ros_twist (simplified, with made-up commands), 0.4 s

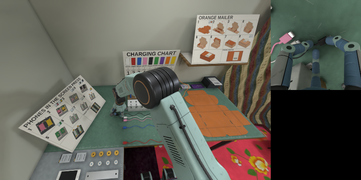R 475 278 18, 1 11 -99, 90 43 6, 27, tips 0 -16 146, 30 17 147, -13 8 146. Base. Camera 55 201 695, 70 -8 -71, -12 -99 0

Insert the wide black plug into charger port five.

twist: {linear: {x: -0.001, y: 0.013, z: -0.005}, angular: {x: 0.00, y: 0.00, z: 0.00}}
gripper: {position: 0.027}
thumb: {thumb_x: 0.000, thumb_y: 0.000, thumb_z: 0.000}
index: {index_x: -0.001, index_y: 0.004, index_z: 0.001}
middle: {middle_x: 0.000, middle_y: 0.000, middle_z: 0.000}
cmd_vel: {linear: {x: 0.000, y: 0.000}, angular: {z: 0.000}}
